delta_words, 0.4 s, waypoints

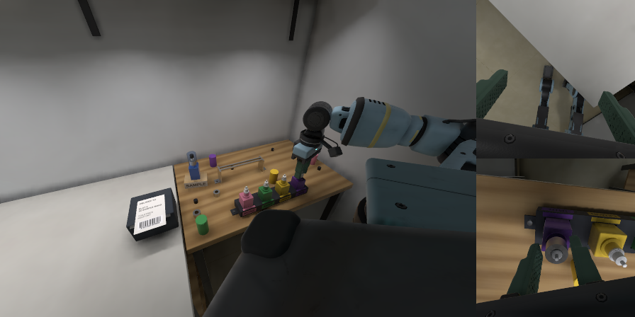R 227 364 444, 0 100 0, -74 0 -67, 34. L -330 185 -36, 0 100 0, 54 0 84, 110. Head -57 34. Camera 457, 0 57 82, 100 0 0

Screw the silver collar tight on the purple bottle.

R right 0 tipaway 0 close 34 L right 0 E500500
